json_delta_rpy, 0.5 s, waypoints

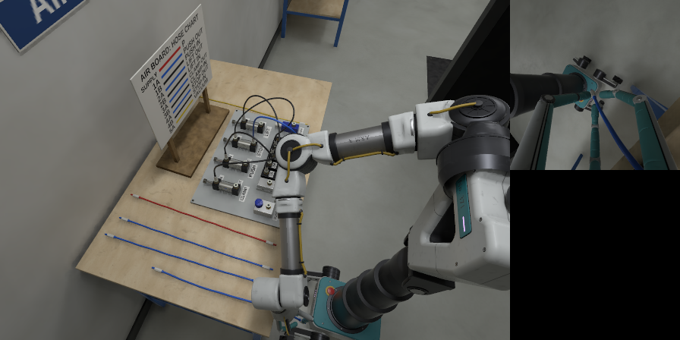R 239 167 776, -38 -2 -92, 92 2 -38, 21, tips 0 -16 200, 14 8 199, -15 9 199. Base. Camera 330 331 1841, 18 -53 -83, -95 -31 -1

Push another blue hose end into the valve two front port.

{"arm": {"position": {"x": 0.3, "y": -0.2, "z": -1.2}, "rotation": {"roll": 0.0, "pitch": 0.4, "yaw": 0.0}, "grip": 0.06, "thumb": {"thumb_x": 0.0, "thumb_y": 5.1, "thumb_z": -1.4}, "index": {"index_x": -5.6, "index_y": -2.9, "index_z": -1.3}, "middle": {"middle_x": 4.9, "middle_y": -2.8, "middle_z": -1.3}}, "base": {"forward": 0.0, "left": 0.1, "turn_left": 0.0}}
